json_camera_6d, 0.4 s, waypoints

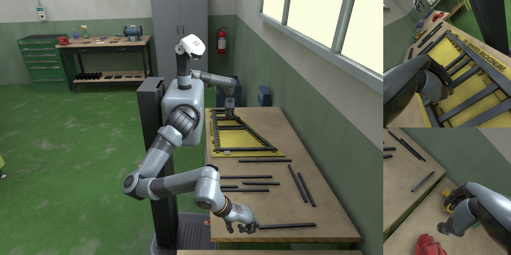R 163 343 852, 9 85 51, 99 -11 1, 41, tips 17 18 124, 26 76 125, 6 76 125, -13 41 66. L 258 -74 1790, 5 89 46, 4 -46 89, 5, tips 17 -37 123, 25 -59 125, 6 -59 124, -14 -43 56. Base. Camera 909, -4 -86 -51
{"right": {"position": [0.163, 0.343, 0.852], "rotation": [-0.061, -0.509, 0.859, 0.994, -0.106, 0.007], "gripper": 0.041, "thumb": [0.017, 0.018, 0.124], "index": [0.026, 0.076, 0.125], "middle": [0.006, 0.076, 0.125], "ring": [-0.013, 0.041, 0.066]}, "left": {"position": [0.258, -0.074, 1.790], "rotation": [-0.998, 0.029, 0.062, 0.041, -0.458, 0.888], "gripper": 0.005, "thumb": [0.017, -0.037, 0.123], "index": [0.025, -0.059, 0.125], "middle": [0.006, -0.059, 0.124], "ring": [-0.014, -0.043, 0.056]}, "base": [0.000, 0.000, 0.000]}

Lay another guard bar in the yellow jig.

{"right": {"position": [0.163, 0.343, 0.852], "rotation": [-0.061, -0.509, 0.859, 0.994, -0.106, 0.007], "gripper": 0.042, "thumb": [0.016, 0.017, 0.123], "index": [0.026, 0.076, 0.125], "middle": [0.006, 0.076, 0.125], "ring": [-0.013, 0.041, 0.066]}, "left": {"position": [0.254, -0.066, 1.794], "rotation": [-0.996, 0.028, 0.081, 0.059, -0.457, 0.887], "gripper": 0.000, "thumb": [0.023, -0.070, 0.106], "index": [0.023, -0.040, 0.116], "middle": [0.006, -0.041, 0.114], "ring": [-0.014, -0.043, 0.056]}, "base": [0.000, 0.000, 0.000]}
